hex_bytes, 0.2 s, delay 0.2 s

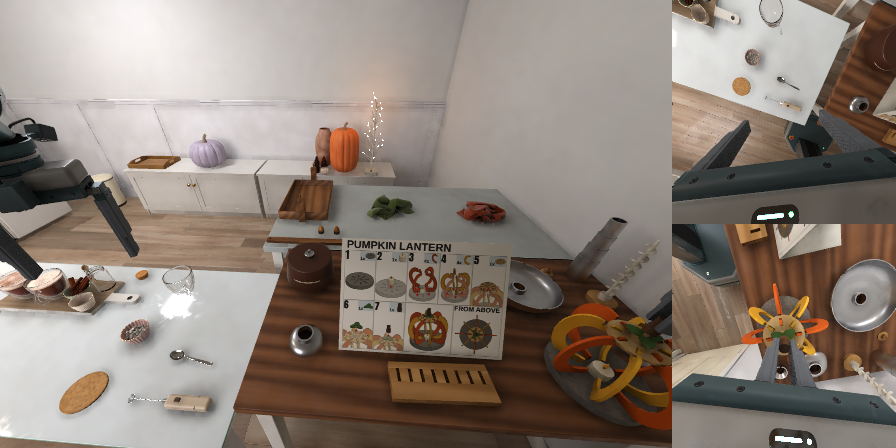R 625 412 269, 0 100 0, 40 0 92, 18. L -443 287 312, 0 100 0, 91 0 41, 128. Base. Camera 639, 0 56 83, 100 0 0

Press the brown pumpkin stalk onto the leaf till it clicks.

8097FC83B800800800FFF800800800800800800000800800800
